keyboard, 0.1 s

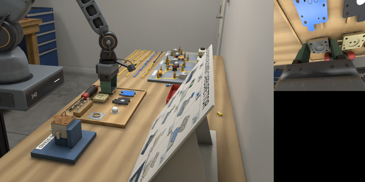R -107 368 993, 0 100 0, -26 0 -97, 62. Base. Camera 1221, 0 36 93, 100 -1 0

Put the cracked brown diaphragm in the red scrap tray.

> a1 r9 s4
